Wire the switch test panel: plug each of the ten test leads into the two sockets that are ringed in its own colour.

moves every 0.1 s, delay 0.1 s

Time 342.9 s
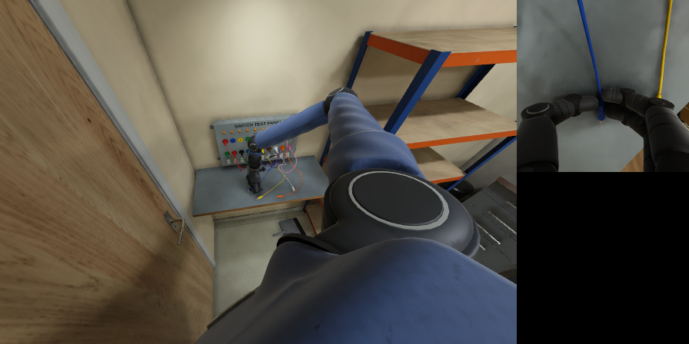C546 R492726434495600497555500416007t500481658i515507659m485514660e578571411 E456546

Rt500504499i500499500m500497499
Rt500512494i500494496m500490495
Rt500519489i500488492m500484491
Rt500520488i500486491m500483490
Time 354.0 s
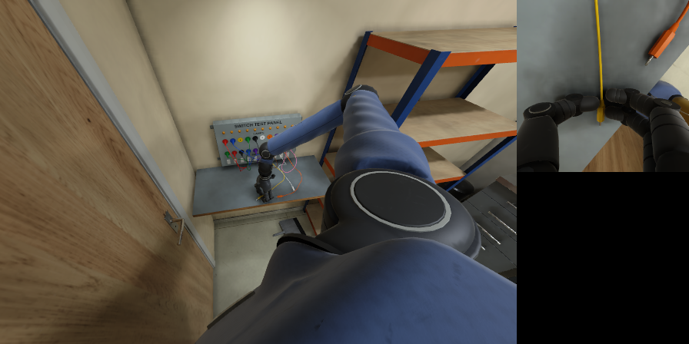C546 R507726418495600496560500420007t500484658i515513659m485513660e591567407 E456546

Ri500496501m500501500
Ri500496501
Rt500504499i500499500m500496499
Rt500512495i500495497m500490495
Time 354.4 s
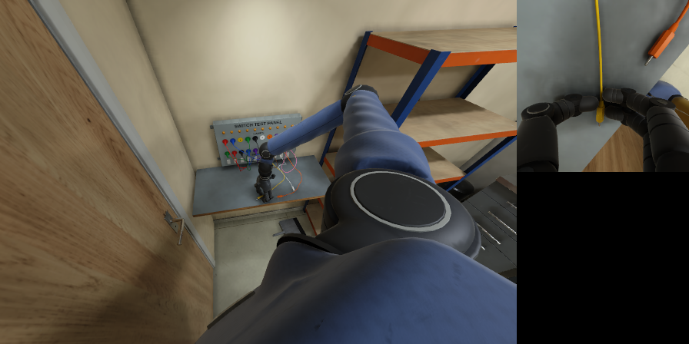C546 R507726418495600496560499420006t500482658i515508659m485514660e591567407 E456546

Rt500519490i500489493m500484491
Rt500519488i500487492m500483490
Rm500483491
Rt500516490i500489494
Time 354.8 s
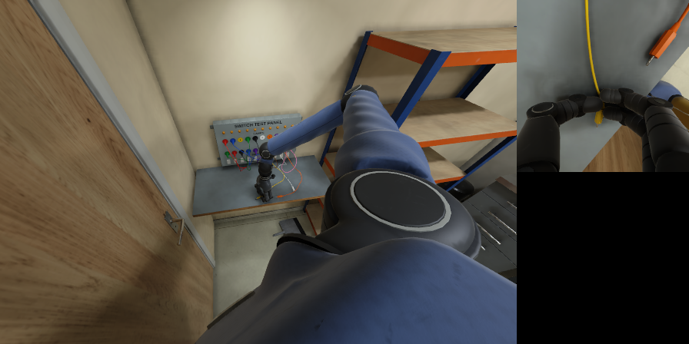C546 R507726417495600496560500420000t500488656i515505657m485511658e591567407 E456546

Rm500483492
Rt500516490
Ri500488493
hold
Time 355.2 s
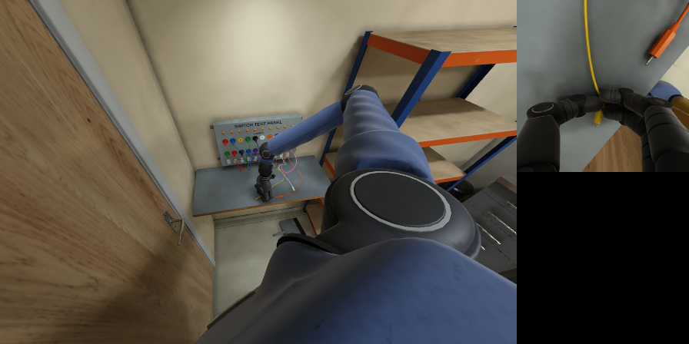C546 R507726418495600496560500420000t500488656i515504657m485510659e591567407 E456546

Rt500517489m500483491
hold
Rt500511493i500495496m500489494
R500499498t500498499i500508500m500502498
Rt500489502i500516502m500510500
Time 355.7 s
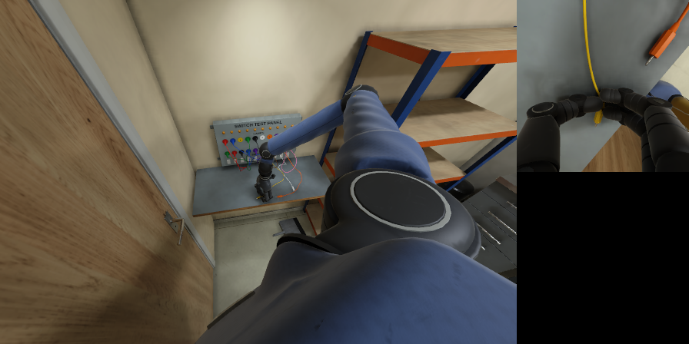C546 R507726417495600496560500420000t500488657i515506657m485511659e591567407 E456546

R500498498t500488503i500517503m500512501
R501497498t500488503i500514503m500512502
Rm500505501
R500497499t500496501i500505501
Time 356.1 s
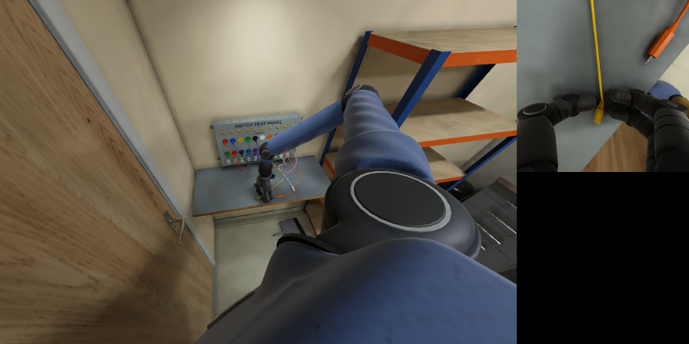C546 R507726417495600496560499420022t500477659i515521660m485522660e592567407 E456546

Rm500499500
Rt500501500i500500501
Rt500502499i500498500
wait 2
R498500497500508500500t500501500
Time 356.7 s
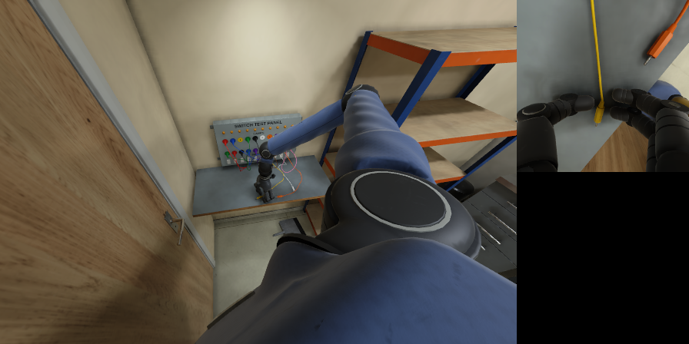C546 R507725417495600496560499420024t500476659i515523660m485522660e592567407 E456546

R496501496500515500500t500504500i500495500m500496500
R497501496501511500500i500495500m500495500
R499501498t500504500i500496501m500495500
R500501499500501500500t500503500i500496501m500495500
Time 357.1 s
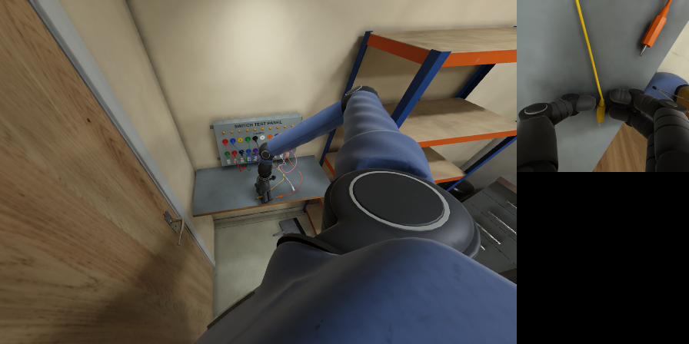C546 R506726416495600497548500412018t500479658i515518659m485519660e592568407 E456546

Rt500503500i500496501m500495500
Rt500503500i500496501m500495500
Rt500503500i500496501m500495500
Rt500500501i500496501m500499500
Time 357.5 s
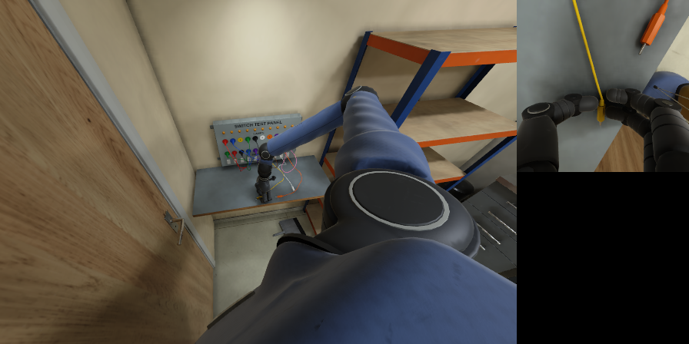C546 R506726417495600497547500412009t500482658i515514659m485514660e592568407 E456546

Rt500498501m500501500
Ri500496501
Ri500496501
Rt500507497i500497498m500493497
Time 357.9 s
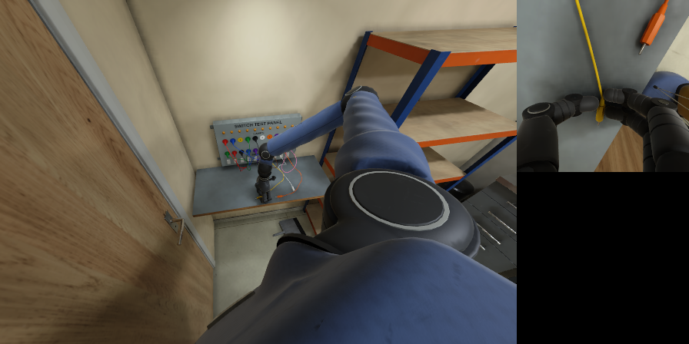C546 R506726417495600497547500412007t500482658i515510659m485514660e592568407 E456546

Rt500515492i500492495m500487493
Rt500521488i500488492m500482490
Ri500488493
Rm500482491
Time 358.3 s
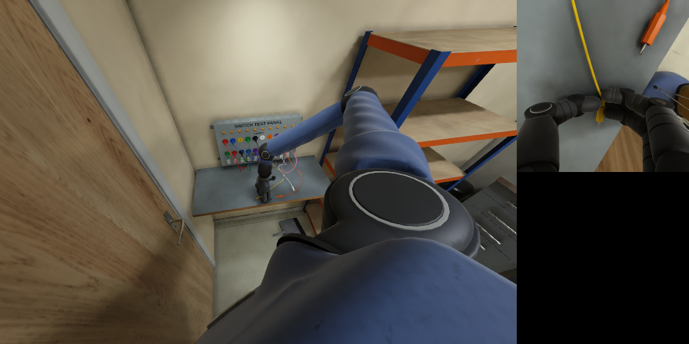C546 R506726417495600497547500412000t500486657i515506657m485512659e592568407 E456546

Rt500517489i500488493
R501498499
R501492499t500518489
R500483499t500517490i500489494
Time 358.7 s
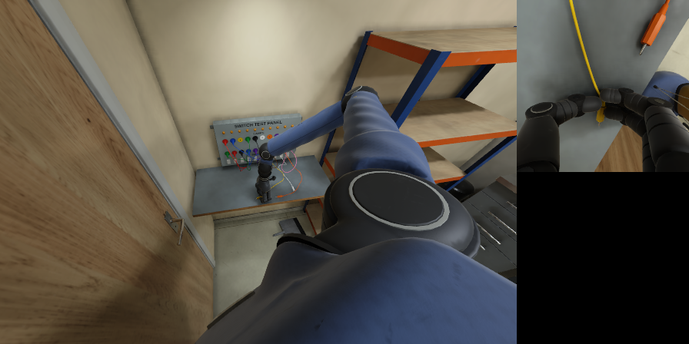C546 R506726417495600497547500412000t500487657i515505657m485512660e592568407 E456546

R499471499t500514492i500492496m500484493e508488498
R498460500500503500500t500511494i500494497m500487494e511483497
R495450502500512499500t500510495i500495497m500488495
R494444503500523499500t500512493i500493496m500486493
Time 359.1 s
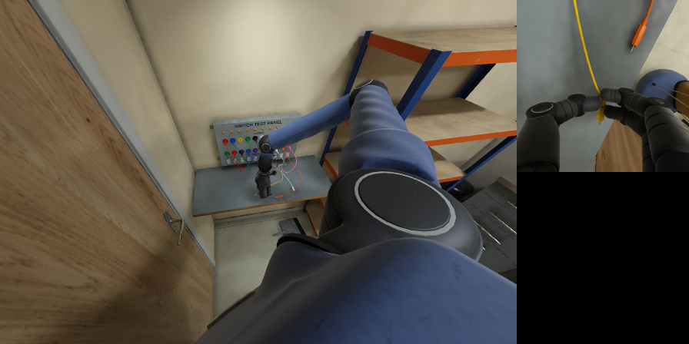C546 R505712417494600497543500410000t500487658i515505659m485513661e596562405 E456546

R491442505500531499500t500514492i500491495m500484492
R489443507499537499500t500516490i500489494m500483491
R486445511499541498500t500518488i500488492m500481489e500487501
R484447515499543498500t500520487i500487491m500479488e492485505
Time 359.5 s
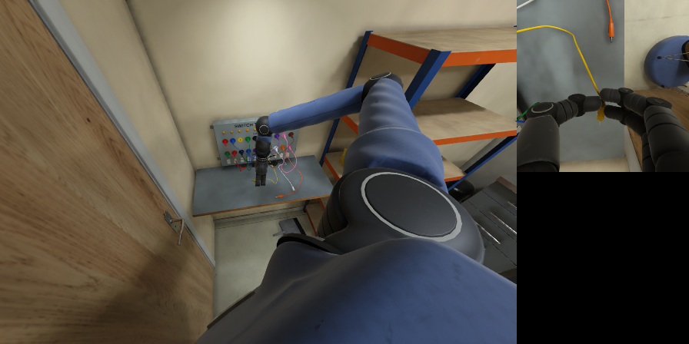C546 R501687420494600500495500400000t500487658i515504659m485512661e603556403 E456546

R481449519499544498500i500487491
R480452522499544499500
R478454526499544499500t500520486
R476456528499542499500i500488492e473487511
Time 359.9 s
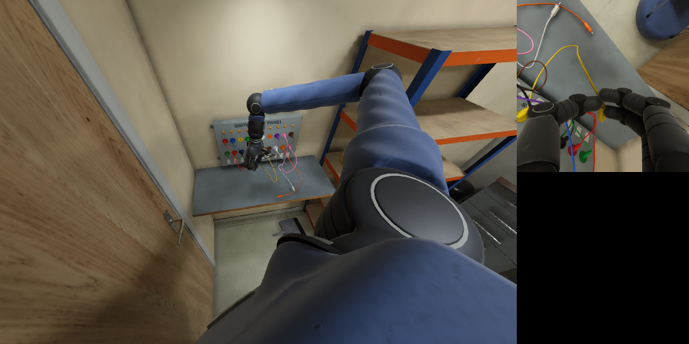C546 R493665429495600502434498424000t500487659i515503658m485512661e600550404 E456546

R473464535500539499500
R471474540500535499500
R472491542499526499500e460485514
R476506542500518500500e456481513
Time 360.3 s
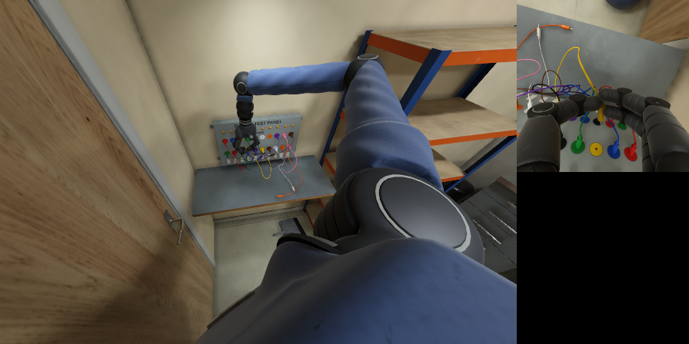C546 R480653448497600502403498474000t500487659i515503658m485512661e582542411 E456546

R483513538501509500500e467489509
R490515529e474502507
R496514520e485506504
R498511513e489506503
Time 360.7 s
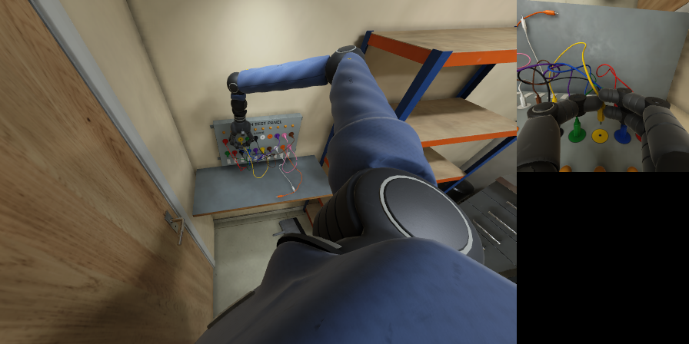C546 R475659461498600502402498483000t500487659i515503658m485512661e572541414 E456546

R500508506
R499501502t500517488i500490493m500482490
R500500499501500500500t500514491i500493496m500484493
Rt500511493i500495497m500487494
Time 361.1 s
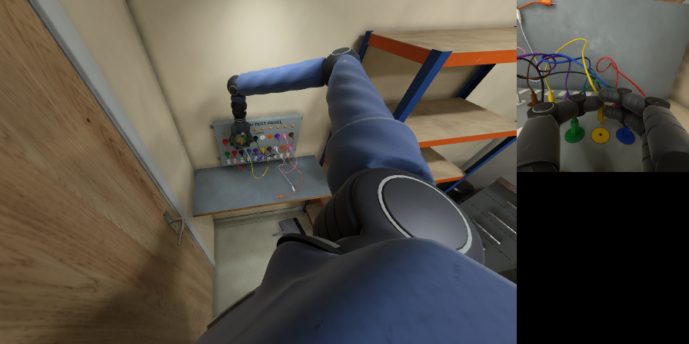C546 R474662464498600503402498482000t500487659i515503658m485512661e569542414 E456546

Rt500510494i500496498m500488495
hold
hold
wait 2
R499498502503501500500
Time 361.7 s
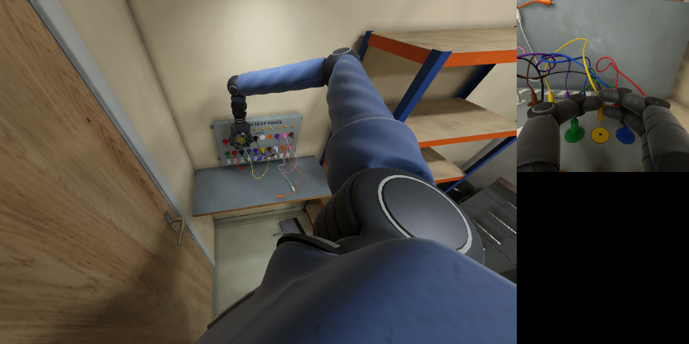C546 R474662464498600503402498482000t500487659i515503659m485512661e569542414 E456546

R498497506505501501500
R498497508505501501500
R499497508
R499499506502500500500
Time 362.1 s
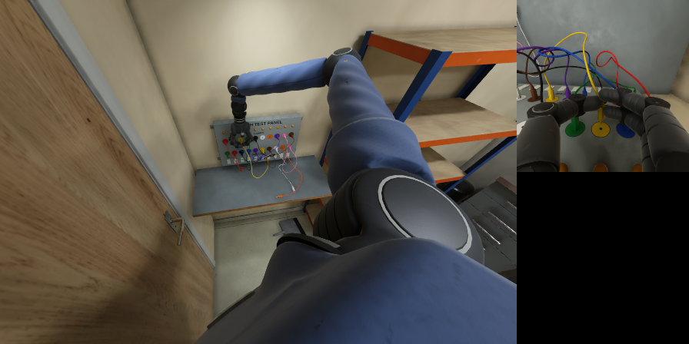C546 R474662467497600508401498483000t500487659i515503659m485512661e570542414 E456546

R499500504
R499501503
R499500502
R499498502
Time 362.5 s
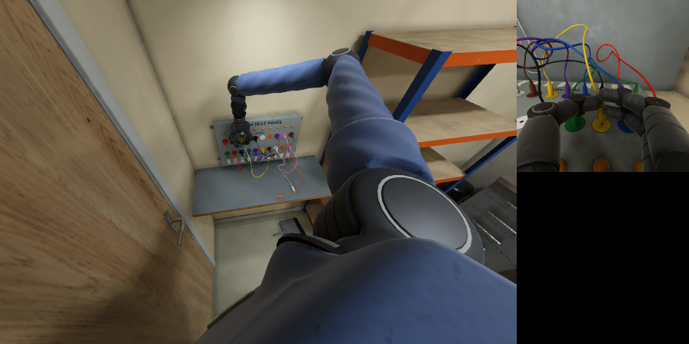C546 R473663470497599510401499483000t500487659i515503659m485512661e568542415 E456546

R499497502t500513492i500494496m500486493
R500498501t500515490i500492495m500484492
Rt500517489i500491494m500483491
Rt500518488i500489493m500481490
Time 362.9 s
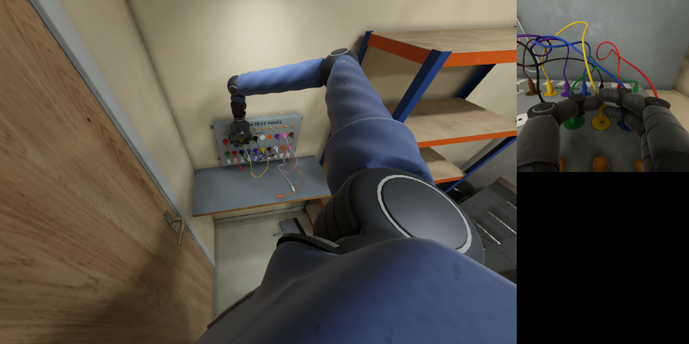C546 R473662471497599510401499483000t500487659i515503659m485512661e568543415 E456546

Rt500520486i500488492m500480489
R500498499t500521485i500487491m500479488
R500498500
R499498502
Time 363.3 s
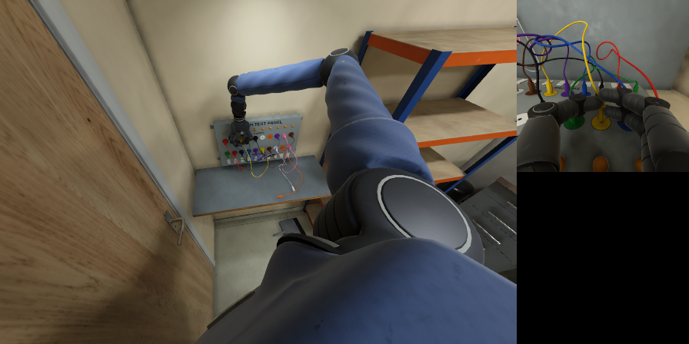C546 R473662472497599510401498483000t500487659i515503659m485512661e568543415 E456546

R499498504
R499498504
R499497505
R499497506
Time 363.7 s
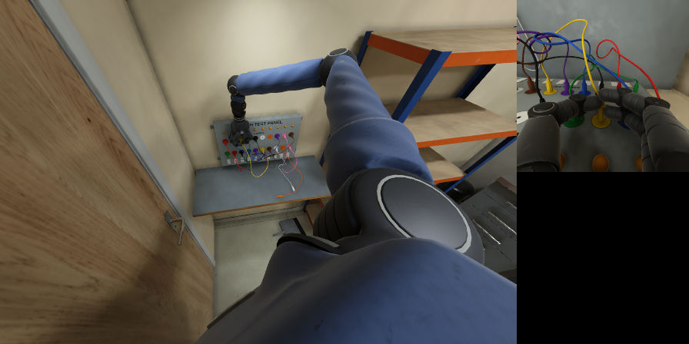C546 R473663473497599510401499483000t500487659i515503659m485512661e567543415 E456546

R498498507
R498498508
R499497508
R498498510
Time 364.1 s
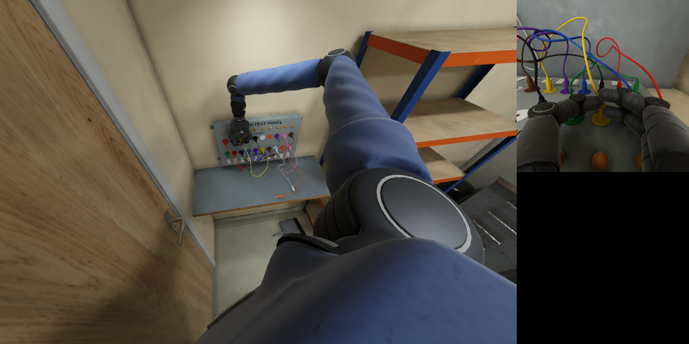C546 R472663474497599510401499483000t500487660i515503659m485512661e566543416 E456546

R498498511
R498496511
hold
hold
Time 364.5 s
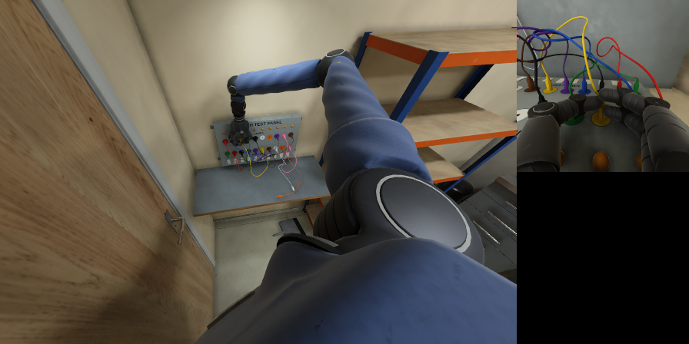C546 R472663476497599510401499483000t500487660i515503659m485512661e565543417 E456546

R499496507t500519486i500489492m500480489
R499497504t500509493i500500497m500491494
R500497501t500495499i500513500m500504497
R500497500t500490499i500519501m500510498e499496500
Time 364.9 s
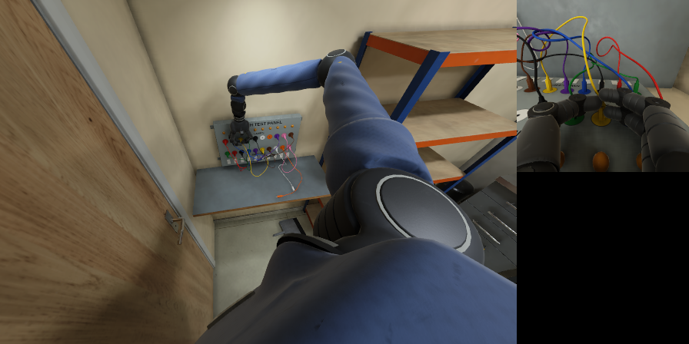C546 R472663475497599510401498483000t500487659i515504658m485512661e566543416 E456546

R500497499t500488500i500519502m500511499e498497500
R501496494t500488501i500511502m500510501
R503491488499500500500t500490502i500504501m500508501
R506484482t500493501m500502501
